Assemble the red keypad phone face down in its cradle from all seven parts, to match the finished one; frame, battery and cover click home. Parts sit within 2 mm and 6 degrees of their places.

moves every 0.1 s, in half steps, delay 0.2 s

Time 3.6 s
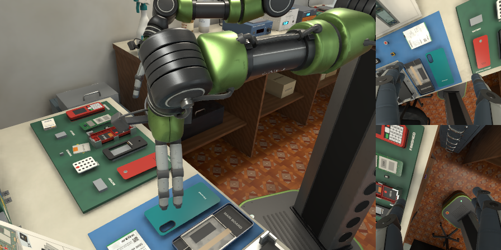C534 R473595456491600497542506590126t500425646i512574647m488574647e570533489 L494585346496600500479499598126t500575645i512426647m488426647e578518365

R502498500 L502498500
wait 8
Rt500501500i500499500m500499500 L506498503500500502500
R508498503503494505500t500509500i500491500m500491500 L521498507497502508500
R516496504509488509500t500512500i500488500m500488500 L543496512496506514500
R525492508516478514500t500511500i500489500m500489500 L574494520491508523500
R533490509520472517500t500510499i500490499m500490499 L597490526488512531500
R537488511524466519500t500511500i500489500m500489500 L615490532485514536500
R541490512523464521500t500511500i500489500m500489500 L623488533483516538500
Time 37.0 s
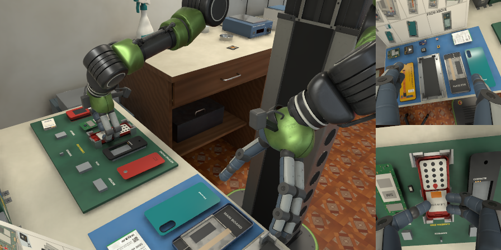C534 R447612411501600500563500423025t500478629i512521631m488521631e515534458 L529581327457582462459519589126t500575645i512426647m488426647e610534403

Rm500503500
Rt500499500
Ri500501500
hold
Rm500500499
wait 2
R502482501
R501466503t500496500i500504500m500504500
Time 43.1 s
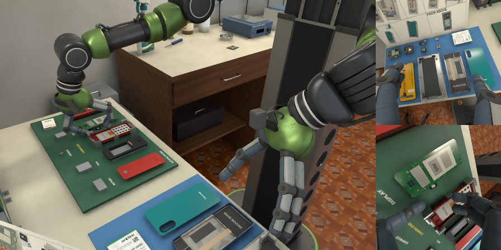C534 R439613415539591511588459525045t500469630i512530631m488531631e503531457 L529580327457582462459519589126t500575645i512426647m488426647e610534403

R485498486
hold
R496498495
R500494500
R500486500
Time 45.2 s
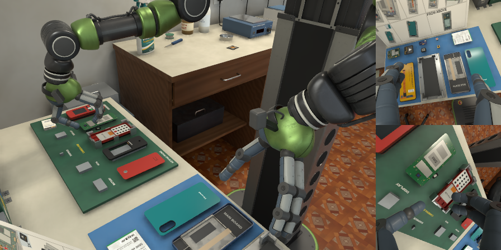C534 R435605412540592501592460503045t500469630i512530631m488531631e503531457 L529580327457582462459519589126t500575645i512426647m488426647e610534403

R502500508501550503500
R502500508501550503500
R502498508501550503500
R502498508501550503500
R503498506500550504500
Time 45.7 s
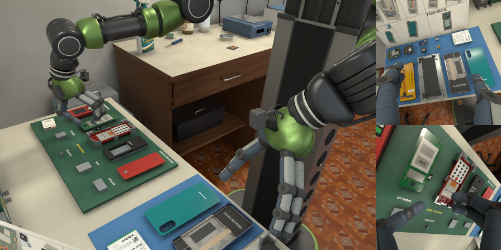C534 R435605414535593487588463471045t500469630i512530631m488531631e505532459 L529580327457582462459519589126t500575645i512426647m488426647e610534403

R503498506500550504500
R503500506501550503500
R503498506501550503500
R503498506501550503500
R503498506501550503500
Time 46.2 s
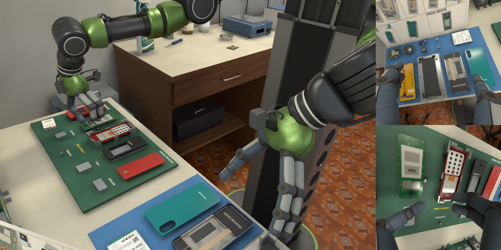C534 R435605415526593476573465441045t500469630i512530631m488531631e508533461 L529580327457582462459519589126t500575645i512426647m488426647e610534403

R505500507502550504500
R503500506503548502500
R503498506503548502500
R503498506501550503500
R503498506501550503500
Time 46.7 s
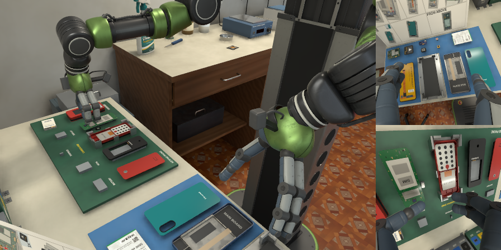C534 R436605416514594470549467419045t500469630i512530631m488531631e510533462 L529580327457582462459519589126t500575645i512426647m488426647e610534403

R503500506502550501500
R503500506503550502500
R503498506503550502500
R504498505503550502500
R504498505502550501500
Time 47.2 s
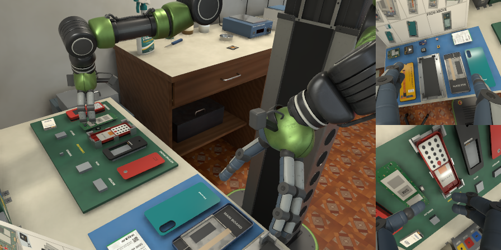C534 R435605417501595468518468407045t500469630i512530631m488531631e511534462 L529580327457582462459519589126t500575645i512426647m488426647e610534403

R504498505502550501500
R503498506503550499500
R504498505504550500500
R502500504504548500500
R504500505504548500500
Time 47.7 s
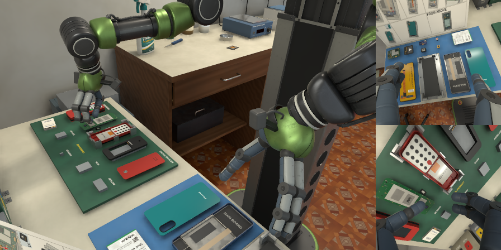C534 R436605418490595472484470406045t500469630i512530631m488531631e511534462 L529580327457582462459519589126t500575645i512426647m488426647e610534403

R502500504503550499500
R503498506503550499500
R502498504503550499500
R501498505503548499500
R502502504503546499500
